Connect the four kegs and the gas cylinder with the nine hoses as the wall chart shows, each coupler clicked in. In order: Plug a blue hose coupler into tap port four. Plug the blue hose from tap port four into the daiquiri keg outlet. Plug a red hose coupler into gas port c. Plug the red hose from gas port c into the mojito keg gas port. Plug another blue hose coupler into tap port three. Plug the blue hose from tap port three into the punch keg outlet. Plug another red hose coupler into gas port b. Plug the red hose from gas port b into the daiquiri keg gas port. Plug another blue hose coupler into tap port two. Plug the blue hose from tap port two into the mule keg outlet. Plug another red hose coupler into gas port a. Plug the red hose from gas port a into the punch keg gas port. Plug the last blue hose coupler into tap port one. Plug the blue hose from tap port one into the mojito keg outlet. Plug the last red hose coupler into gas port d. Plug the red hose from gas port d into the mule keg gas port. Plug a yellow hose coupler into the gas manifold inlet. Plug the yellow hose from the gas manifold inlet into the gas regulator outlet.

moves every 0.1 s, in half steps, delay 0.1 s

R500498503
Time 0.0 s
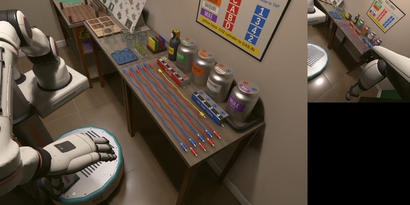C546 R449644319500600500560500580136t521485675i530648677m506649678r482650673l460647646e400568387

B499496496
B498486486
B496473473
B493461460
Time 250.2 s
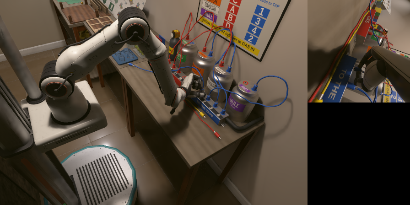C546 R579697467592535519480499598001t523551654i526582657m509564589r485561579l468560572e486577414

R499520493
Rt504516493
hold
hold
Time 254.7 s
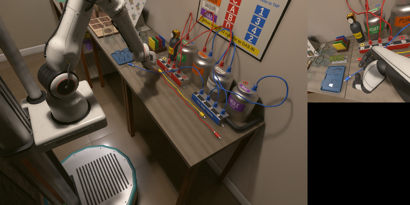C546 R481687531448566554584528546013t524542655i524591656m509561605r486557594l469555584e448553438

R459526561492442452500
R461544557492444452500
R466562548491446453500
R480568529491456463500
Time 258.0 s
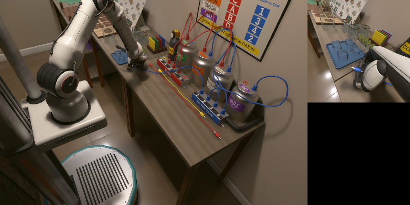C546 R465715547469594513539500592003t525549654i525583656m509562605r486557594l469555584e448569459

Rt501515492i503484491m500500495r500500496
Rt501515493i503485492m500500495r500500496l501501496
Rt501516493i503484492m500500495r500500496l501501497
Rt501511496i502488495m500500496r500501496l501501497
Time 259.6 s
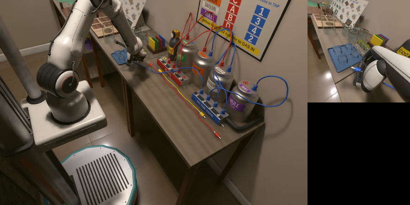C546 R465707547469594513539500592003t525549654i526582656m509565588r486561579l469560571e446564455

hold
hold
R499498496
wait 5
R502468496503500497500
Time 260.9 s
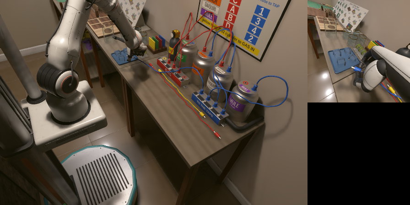C546 R468691543481597513531494595002t525549654i526582656m509564589r486561579l468560572e440553445

R537404457493486462500t501513495i502487493
R545404448494496464500t502515494i503486492
R550406441498510468500t502516493i503484491
R557410436502526478500
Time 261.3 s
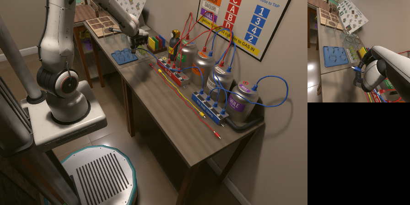C546 R479670533507599509527489596001t524550654i526581656m509564589r486561579l468560572e430542428

R557420436506536485500
R544446452505530491500
R526474469503518495500
R519488479502514496500
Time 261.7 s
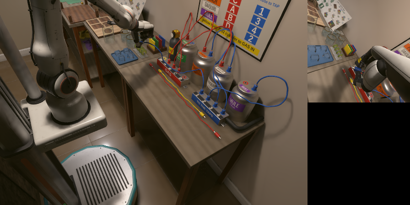C546 R489656524516598512545481587001t524550654i526581656m509564589r486561579l468560572e422538415

R519488479502512496500
R517484479505512496500t502514494i503486492
R517482479505512496500t502513494l501500500
R518482481505512496500t501510496i502489494m500501499
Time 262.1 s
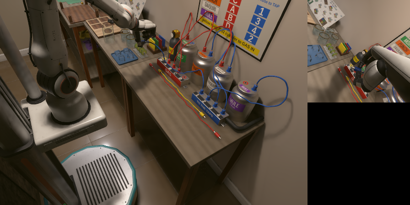C546 R493652520519597513553478582001t524550654i526581656m509564589r486561579l468560572e420537412

R522482477505512493500t502513494i503486492
R540468457506520488500t502515493i503485491
R562450440508526478500t502513494i503486492
R569452432503520469500t502515494i502485492
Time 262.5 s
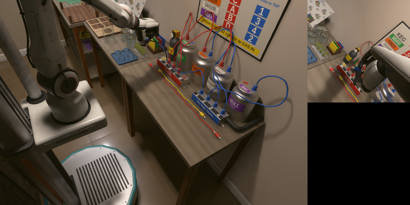C546 R502645512530594515561469573002t525550654i526581656m509565588r486561579l469560572e416536406

R563466441494506464500t502516493i503484491m500499501
R558476451488496463500
R551482459487492464500
R550486463485490466500
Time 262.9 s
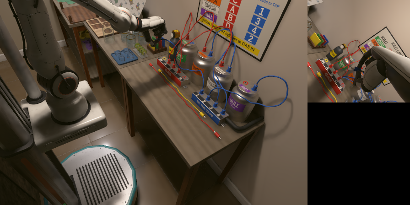C546 R516638501553584510551458575001t524550654i528581656m509564589r486561579l469560572e414536402

R551490467485488466500
R555490479486488467500
R558490489487486472500
R560492501489482473500
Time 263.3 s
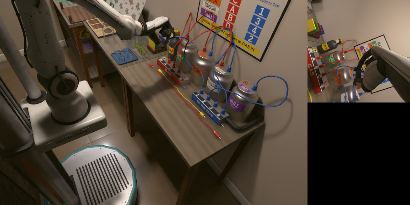C546 R528635496571570508533457584001t524550654i528581656m509564589r486561579l469560572e418536405

R560494511489480473500
R557496523490476475500
R553496531492474478500
R550500540492470478500
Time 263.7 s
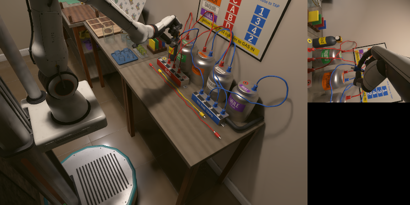C546 R541634501580557516510460591001t524550654i528581656m509564589r486561579l469560572e428538412

R546502545494468479500
R544502552494466479500t504515493
R542500556494464479500
R540500560492460481500
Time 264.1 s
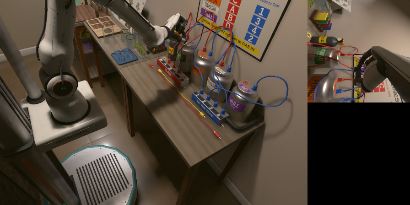C546 R551634514582546533481467592001t525550654i528581656m509564589r486561579l469560572e442543419

R542502561492458481500
R541502564492458481500
R542502569492458478500
R544502570491458476500
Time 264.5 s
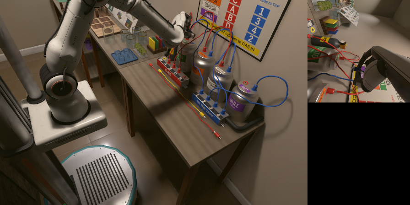C546 R560634530575537555449480584001t525550654i528581656m509564589r486561579l469560572e458553426

R542504569488462476500
R534500555491470479500
R525498544495476484500
R513496523498488491500
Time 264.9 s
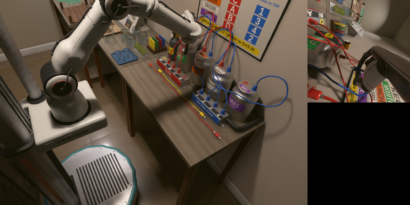C546 R568636543565532569429495570001t525550654i528581656m509564589r486561579l469560572e470565432

hold
R499494498502500499500t503514494i500485492
Rt503510496i500489494m500501499
Rt502506498i500493496r499501499l500500499
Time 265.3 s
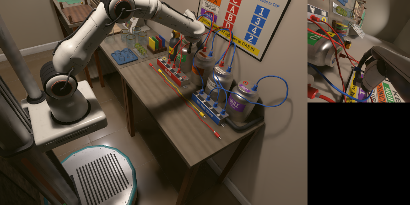C546 R568635544565531570428496569002t526550654i526581656m509564589r486561579l469560572e471566432

Ri501494497
R499496498502500499500l501500500
hold
hold
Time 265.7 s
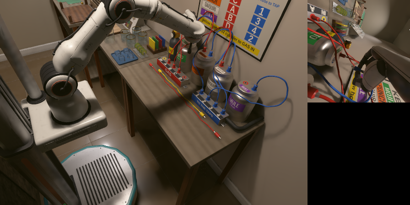C546 R568635544565530570428496569003t527549654i526582656m509565588r485562578l469560571e471566432

hold
Rt500506498m500499501r500500501
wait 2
R499518498500500497500
R500548500499498496500
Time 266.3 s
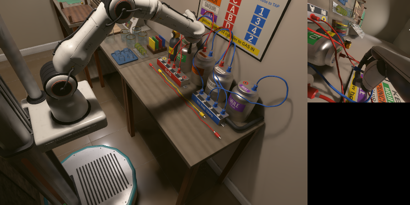C546 R568635544565530570428497569002t527549654i526582656m509564589r485562579l469560572e471567433

R500570500499498493500
R502574499501498492500t500505498
R499558498499498493500
R499534498i501494497
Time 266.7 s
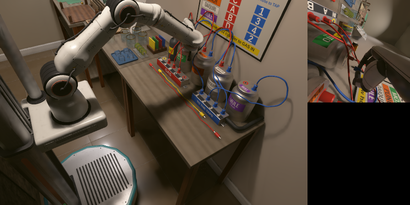C546 R569650545565527571426501568002t526549654i526582656m509564589r485562579l469560572e476574435

R499514498t499507497i502492497
R499510498i501493497
R499510498t499506498
R499510498
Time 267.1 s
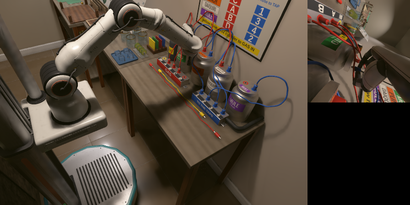C546 R569654545565527571426501568002t525549654i526582657m509564589r485562579l469560572e477575436

R497506497
Rt500507498i501492497
Rt501509497i502491496
Rt501510496i502489495
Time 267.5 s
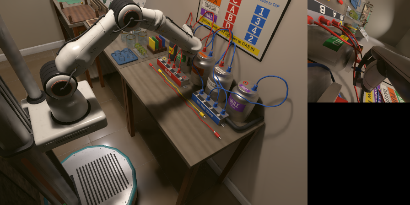C546 R568655545565527571426501568002t524549654i526582657m509564589r485562579l469560572e477576436

Rt502512495i503487494
Rt502513494i503486492
R496502495t502514494i503485492
R498504494
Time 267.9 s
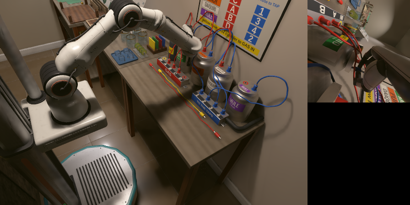C546 R568655545565527571426501568001t524550654i526582657m509564589r485562579l469560572e477575436

R502502493
R505502496
R506500501
R503500500
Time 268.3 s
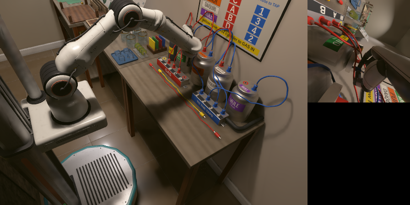C546 R569655545565527571426501568001t525550654i526582657m509564589r485562579l469560572e477576436

R497500500
hold
R499500496
R501500494
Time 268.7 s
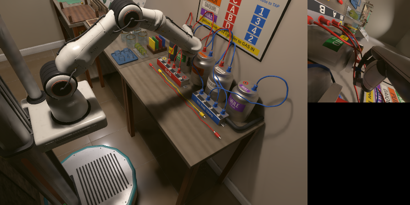C546 R569655545565527571426501568001t525550654i527582657m509564589r485562579l469560572e477576436

hold
hold
R499470496
R499442496
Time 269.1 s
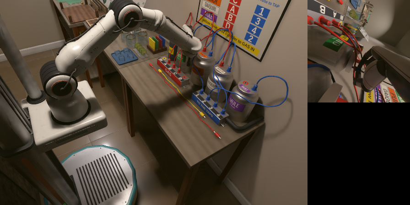C546 R568655545565527571426501568001t525550654i527582657m509564589r485562579l469560572e476575436

R500424497
R500432497t501510496i501489495m500501499r500500499
R499456498t500506498i500493497
hold
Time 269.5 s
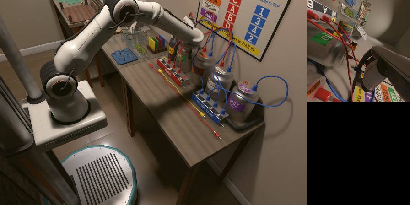C546 R569641545565527571426501568002t525550654i526582657m509564589r486562579l469560572e473569433

R499498498i501492496
R500498497502500499500
Rm500499501
hold
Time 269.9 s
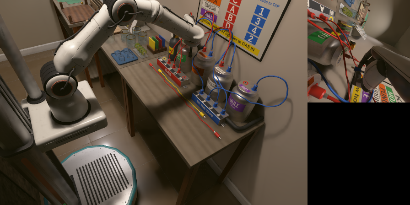C546 R569640545565527571426501568003t525550655i525582657m509565588r486561579l469560572e473569433

R497502497
R496520498501500502500
R497538500503502503500
R499550498504502505500t501507497
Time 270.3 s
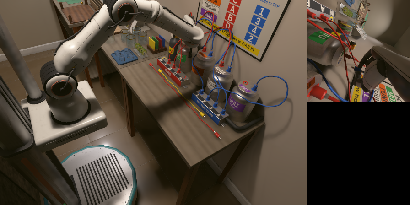C546 R568643545565527571426500568002t525550655i525582657m509564589r486561579l469560572e474571434

R497548497504500505500
R497534497
R497522497
R499512498
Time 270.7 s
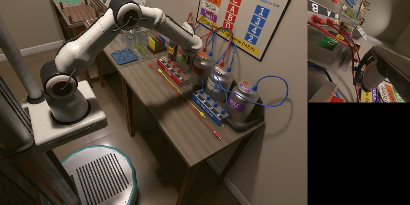C546 R568653545565527571427497568002t525550654i525582657m509564589r486561579l469560572e477575436

R499510498
R499510498
R497508497
hold
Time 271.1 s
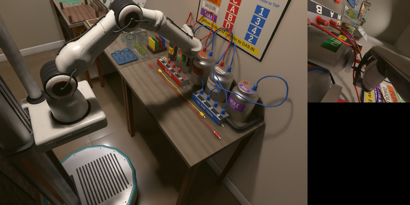C546 R568655545565527571427497568002t524549654i526582657m509564589r486561579l469560572e477576436

R499502498t501508497i502491496
Rt501510496i502490495
Rt501511495i502488494
Rt501513494i502487493
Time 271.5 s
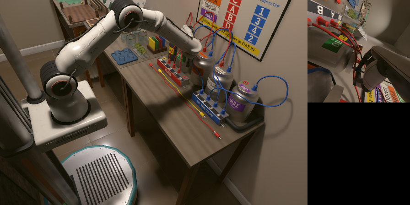C546 R568656545565527571427497568002t524550654i526582657m509564589r486561579l469560572e477576436

Rt502514494i503486493
Rt502514494i503485492
hold
R499480496
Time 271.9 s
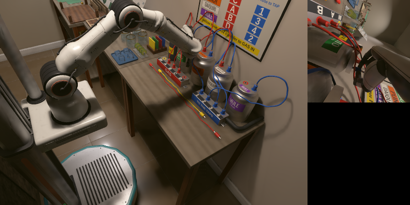C546 R568656545565527571427497568001t524550654i526582657m509564589r486561579l469560572e477576436

R499450496
R500428497
R499426498i503486493
R499448498t501509496i502490495m500501499
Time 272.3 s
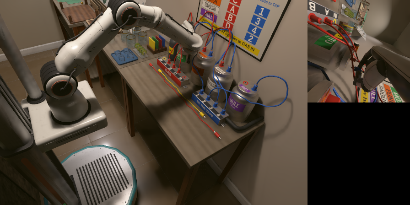C546 R568645545565527571427497568001t524550654i526581657m509564589r486561579l469560572e474570434

R499476498t501506498i501493497
Ri501492497
hold
hold
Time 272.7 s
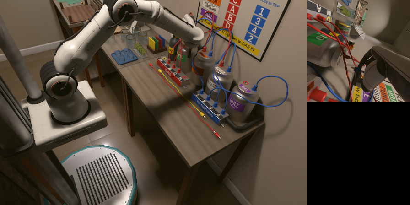C546 R568641545565528571427497568003t524549655i526582657m509565588r486561579l469560572e473569434

Rm500499501
hold
hold
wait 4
R497518497500502500500
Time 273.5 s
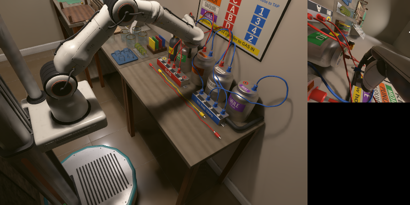C546 R568641545565527571427497568002t525549655i526581657m509564589r486561579l469560572e473569434

R497540497498502501500
R497552497t500508497i501492496
R497548497500500503500t500507497i501493496
R497534497
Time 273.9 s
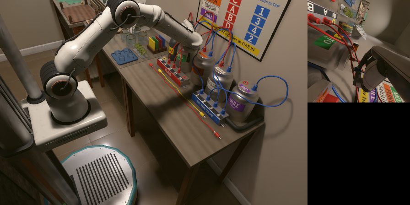C546 R568651545565529570427497569002t524549655i526581657m509564589r486561579l469560572e475573435

R497524497498500501500
R499512498t501508497i502492496
R499510498i501493497
R499510498
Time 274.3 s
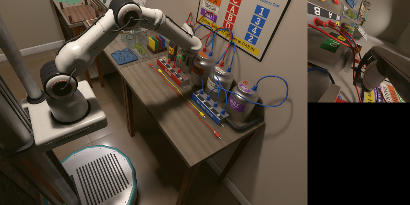C546 R568655545565530570427497569002t524549655i526581657m509564589r486561579l469560572e477575436

R497510497
Rt501509497i502491496
Rt501510496i502489495
R500502497t501512495i502488494
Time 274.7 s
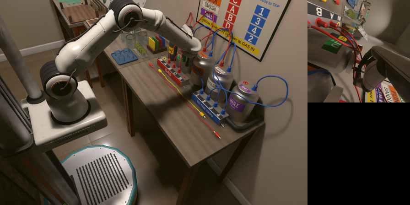C546 R568656545565530570427497569002t524549655i526582657m509564589r486561579l469560572e477576436

Rt502513494i503486493
Rt502515493i503485492
Rt502517492i503483491
R499504496i503482490
